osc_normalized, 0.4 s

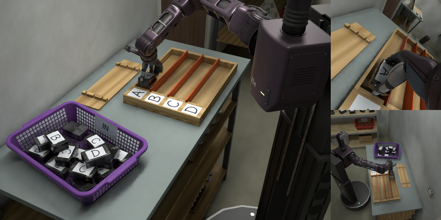R 361 -485 71, 21 2 -98, -64 -75 -15, 79, tips 13 -8 104, 18 84 106, 3 83 105, -11 84 102, -23 90 84. Base. Camera 606 836 924, -19 -77 -61, -97 23 1

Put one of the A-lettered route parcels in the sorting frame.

[0.001, -0.004, -0.111, -0.014, -0.011, 0.000, -0.58, 0.000, 0.000, 0.000, 0.000, 0.000, 0.000, 0.000, 0.000, 0.000, 0.000, 0.000, 0.000, 0.000, 0.000, 0.000, 0.000, 0.000, 0.000]
